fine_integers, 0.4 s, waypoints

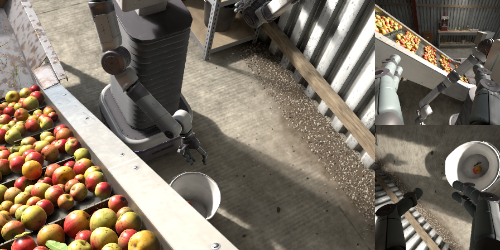R 618 -38 591, 54 20 -82, -70 -43 -56, 53, tips 0 -36 145, 12 35 147, -12 35 147. L 426 82 1366, -8 -99 -13, -100 9 -3, 126, tips 0 75 145, 12 -74 147, -12 -74 147. Camera 1400 -727 2358, -46 34 -82, 47 87 10
61803,-3832,59105,-22657,13215,-5250,5335,0,-3588,14520,1152,3462,14654,-1151,3452,14679,42573,8199,136634,12177,-13735,11101,12610,0,7516,14544,1151,-7410,14652,-1152,-7410,14652

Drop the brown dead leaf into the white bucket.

59221,-3119,66351,-22653,13209,-5239,8001,0,-4918,14517,1151,4804,14650,-1152,4792,14676,42486,8089,136670,12182,-13754,11107,12610,0,7516,14544,1151,-7410,14652,-1152,-7410,14652
